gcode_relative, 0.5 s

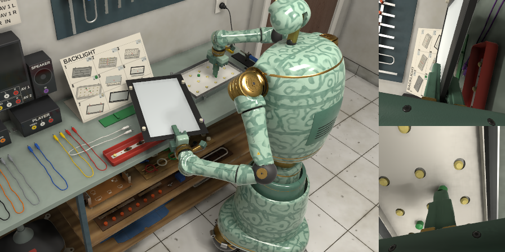R 577 -95 45, 2 1 -100, -100 -5 -2, 0. L 307 394 111, 93 -38 1, 2 1 -100, 7. Base. Camera -690 1236 1314, 54 -51 -67, -64 -77 6

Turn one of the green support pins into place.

T1 G91 G1 X21.2 Y24.1 Z31.2
T2 G91 G1 X0.0 Y0.0 Z0.0 A0.0 B0.0 C0.0 S0.0
M100 (base) -0.2 -0.1 -0.1
